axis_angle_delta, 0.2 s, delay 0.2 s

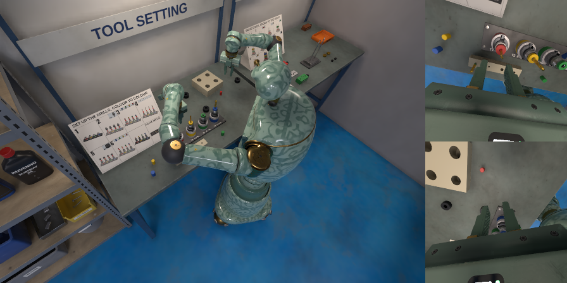R 354 -348 246, 0 0 -100, -100 -4 0, 26. L 488 91 204, 1 1 -100, -48 -88 -1, 34. Base. Camera 133 690 1069, 14 -54 -83, -94 -34 7

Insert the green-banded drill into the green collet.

right position: 0.0 0.1 0.0; rotation: -0.93 -0.37 0.06 0.1
left position: -3.6 7.8 -1.8; rotation: -0.08 1.00 -0.05 0.3
base: 0.0 0.0 0.0
